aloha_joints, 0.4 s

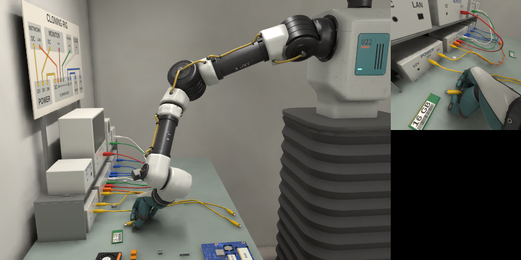R joints -45 66 76 -144 71 6, 13 -662 -2, 11 -50 -86, -98 -21 0, 10, tips 18 29 106, 18 65 108, 6 43 74, -10 40 66, -21 39 59. Torso joints 444. Base. Camera 879 -542 470, -97 8 -21, 8 100 0
[-0.787, 1.156, 1.325, -2.516, 1.241, 0.103, 0.11, 0.018, 0.029, 0.106, 0.018, 0.065, 0.108, 0.006, 0.043, 0.074, -0.010, 0.040, 0.066, -0.021, 0.039, 0.059, 0.444, 0.000, 0.000, 0.000]

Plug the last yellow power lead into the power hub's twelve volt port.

[-0.860, 1.170, 1.389, -2.614, 1.156, 0.099, 0.11, 0.018, 0.028, 0.107, 0.017, 0.065, 0.108, 0.006, 0.043, 0.075, -0.010, 0.040, 0.066, -0.022, 0.039, 0.060, 0.444, 0.000, 0.000, 0.000]
